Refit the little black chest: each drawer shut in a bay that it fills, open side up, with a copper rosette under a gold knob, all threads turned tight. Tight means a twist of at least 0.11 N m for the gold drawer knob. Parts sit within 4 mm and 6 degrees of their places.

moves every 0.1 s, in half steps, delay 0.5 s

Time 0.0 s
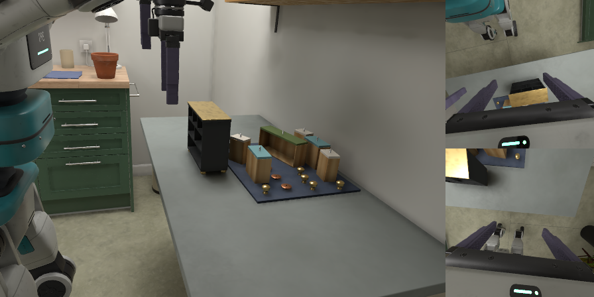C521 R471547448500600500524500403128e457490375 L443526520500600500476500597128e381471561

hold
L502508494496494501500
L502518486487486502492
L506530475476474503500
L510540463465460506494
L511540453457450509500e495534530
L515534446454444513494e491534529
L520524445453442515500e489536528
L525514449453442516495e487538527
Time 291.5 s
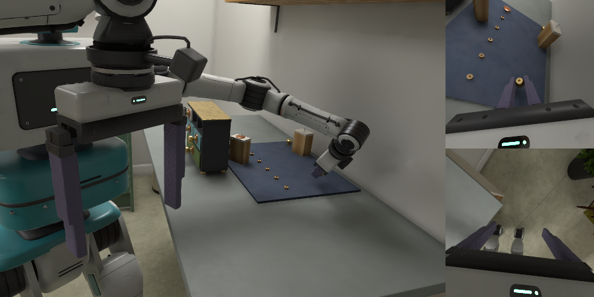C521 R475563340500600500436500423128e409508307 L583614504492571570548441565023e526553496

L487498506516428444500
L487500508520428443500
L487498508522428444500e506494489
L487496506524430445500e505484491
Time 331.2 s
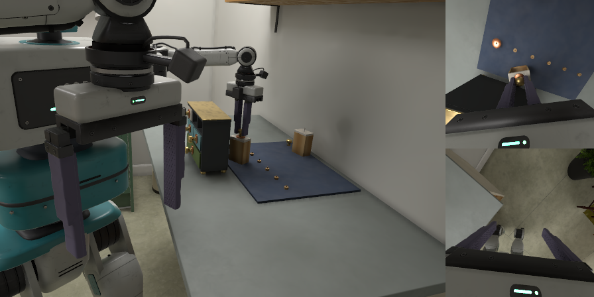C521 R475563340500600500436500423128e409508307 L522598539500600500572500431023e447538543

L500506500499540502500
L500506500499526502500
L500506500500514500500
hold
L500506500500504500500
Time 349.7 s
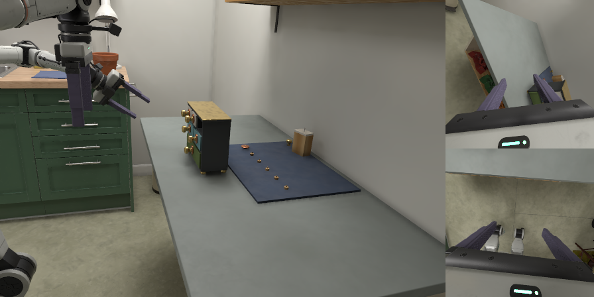C521 R419563450500600500522500402128e404508378 L422591585567565537560424524075e309545589

L451490594450424492500
L451488596454420494500
L452486598459418495500
L454484599464418495500
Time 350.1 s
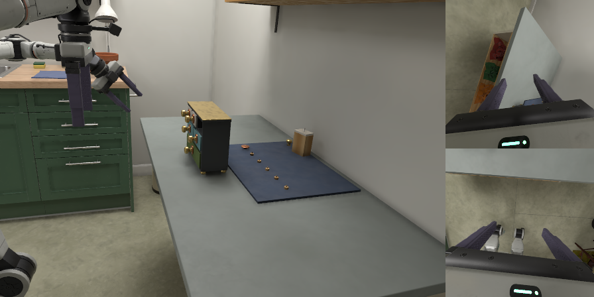C521 R419563450500600500522500402128e404508378 L410590604551578535526447580075e301541589

L451482600466416495500e543500503
L451482602470414497500e554496502
L454484597478418497500
L462484587484426499500
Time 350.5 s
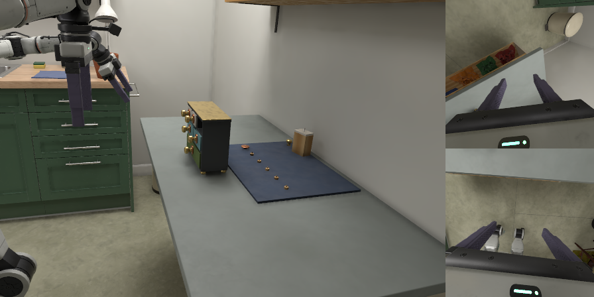C521 R419563450500600500522500402128e404508378 L400587623536587533475475593075e302541589

L472488562489444501500
L481492540495464503500
L491494522499484502500
L497498510504496501500
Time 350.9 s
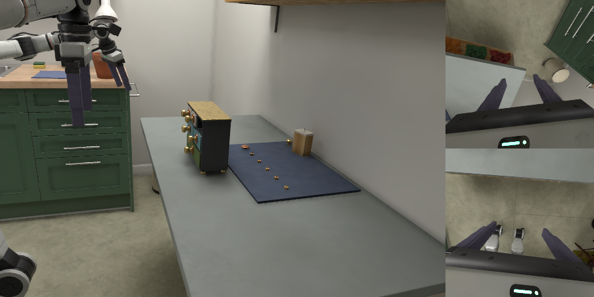C521 R419563450500600500522500402128e404508378 L390583645520594529422497562075e314540589

hold
L499500502502500501500
hold
hold
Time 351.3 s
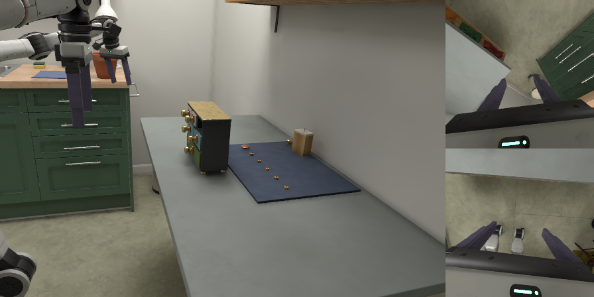C521 R419563450500600500522500402128e404508378 L385581654511596526407501536075e325538588

hold
hold
B503500498
B509500491
B519500482
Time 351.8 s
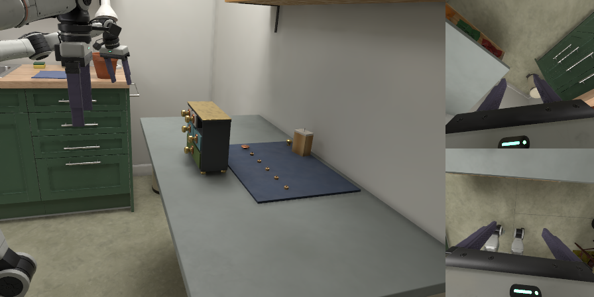C521 R419563450500600500522500402128e404508378 L385581655510596527407500536075e325538588

B529499473
R504502499 L507502498 B539499464
B546498456
B553498450
R501500498 B558497445
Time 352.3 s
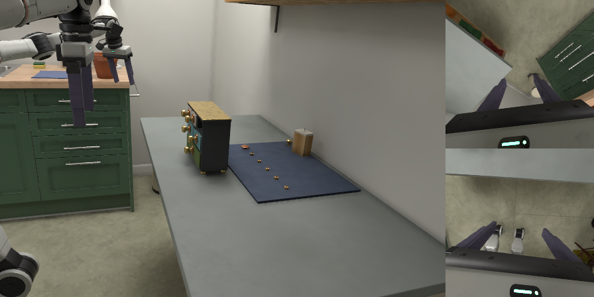C521 R424563447500600500518500402128e406508376 L398581653512596527408500540075e333538588

L503500499 B563496441
R501502498 B565496438
B566496437
B565496438
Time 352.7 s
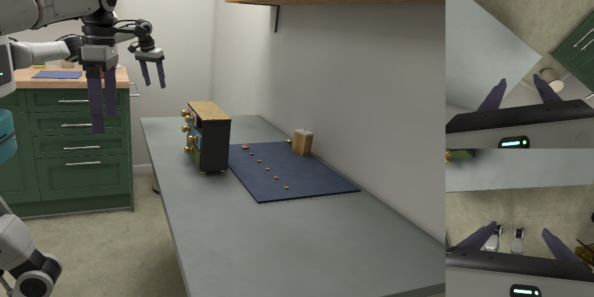C521 R441563436500600500506500400128e415508367 L440581644515596525414500550075e370538587

B564497440
B560497443
B555497447
B549497453
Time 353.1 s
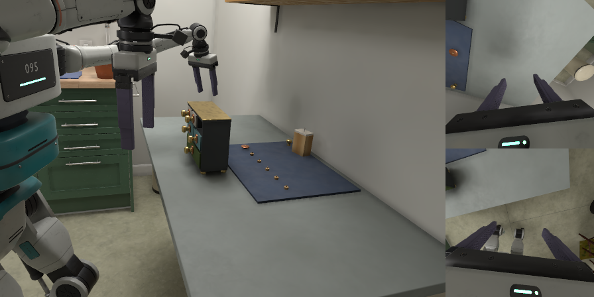C521 R465563415500600500487500401128e426508352 L504582618519596522425500566075e424538576

B542498460
B534499468
L497498503 B524500477
L496498505 B514500486
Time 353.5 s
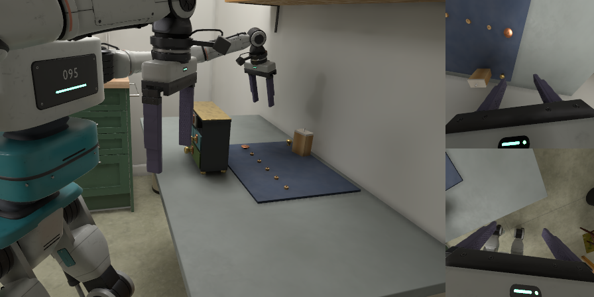C521 R484563391500600500469500405128e433508336 L558582585522596518438500578075e472538557

R499498504
hold
hold
L500500500
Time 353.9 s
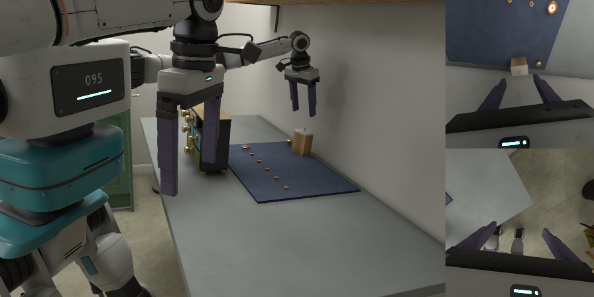C521 R492564376500600500460500408128e436508326 L586582561524596516446499584075e497538542

R501500498
hold
hold
hold
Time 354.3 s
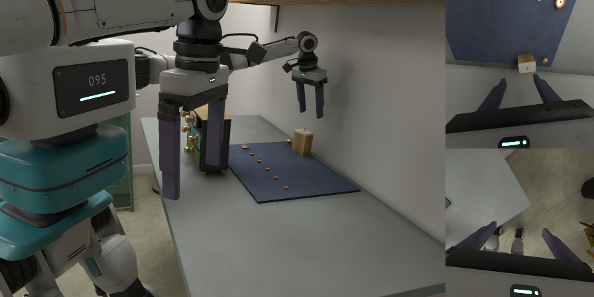C521 R492563375500600500459500409128e436508326 L587581559525596516447500585075e499538541

L498492512
L495488523
L493506534500502500500
L492534537
L494558525
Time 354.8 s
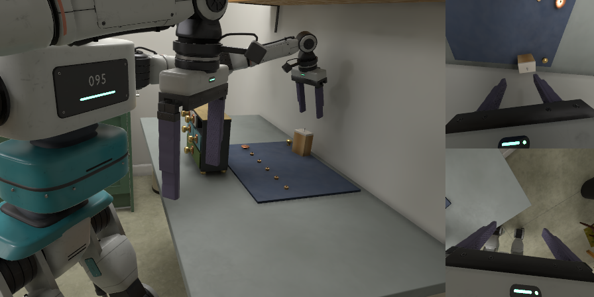C521 R492563375500600500459500409128e436508326 L587581559525596516447500585075e499538541

L499568508
L500554500
L500532500
L500516500
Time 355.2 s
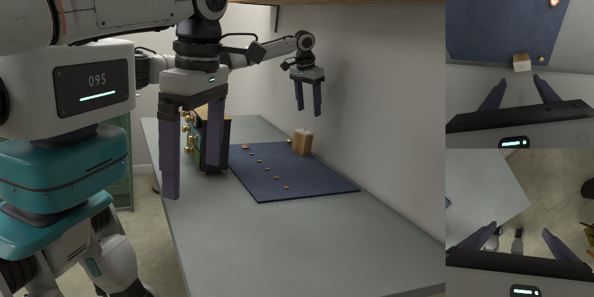C521 R492563375500600500459500409128e436508326 L586583566525596515447500585075e498539543

L500508500
hold
L500502500
hold
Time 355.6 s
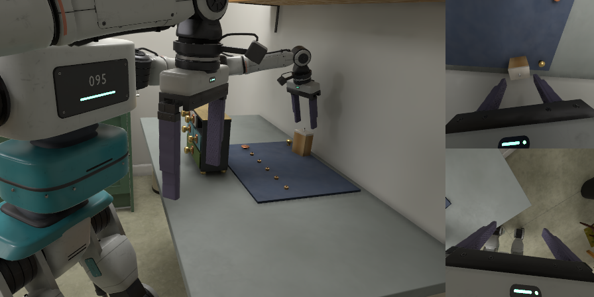C521 R492563375500600500459500409128e436508326 L586595567525596516448500585075e496543545

hold
hold
L498516499
L498530499
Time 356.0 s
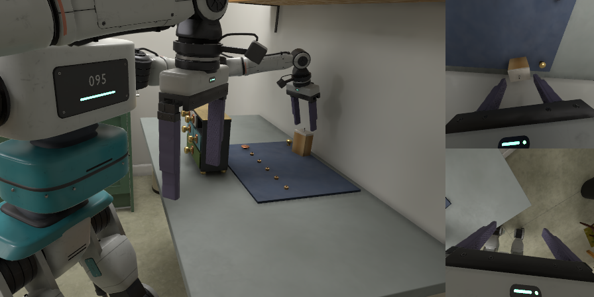C521 R492563375500600500459500409128e436508326 L586596567525596516448500585075e496543545

L497534501
L500528500
L500516500
L501508498
hold
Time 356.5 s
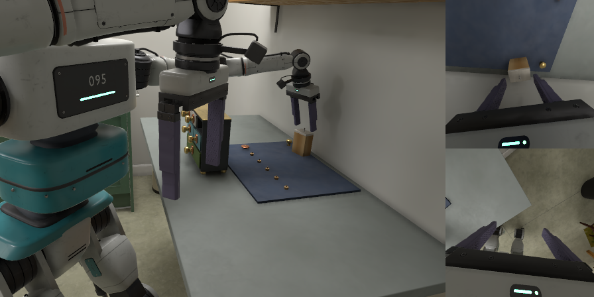C521 R492563375500600500459500409128e436508326 L585599567525596516447500585075e495544545

hold
hold
L500500500500500500476
hold
